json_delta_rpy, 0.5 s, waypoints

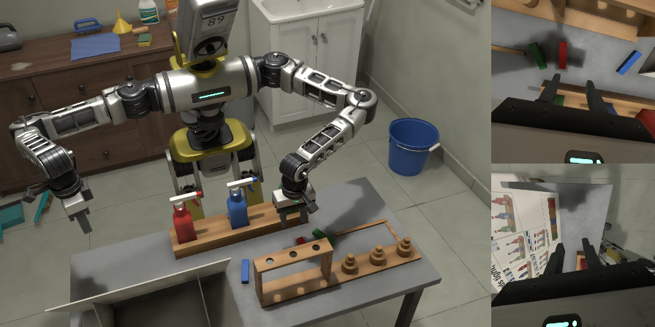R 370 -411 282, 0 1 -100, -97 -24 0, 34. L 426 137 134, 0 0 -100, -2 -100 0, 48. Base. Camera 1187 -176 1101, -72 18 -67, 29 95 -6

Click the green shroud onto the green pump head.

{"right": {"position": {"x": -0.2, "y": -0.1, "z": -0.2}, "rotation": {"roll": -0.1, "pitch": 0.0, "yaw": 0.0}}, "left": {"position": {"x": -1.4, "y": 98.2, "z": -57.1}, "rotation": {"roll": 0.5, "pitch": -0.2, "yaw": 25.2}}, "base": {"forward": -0.1, "left": 0.0, "turn_left": 0.0}}
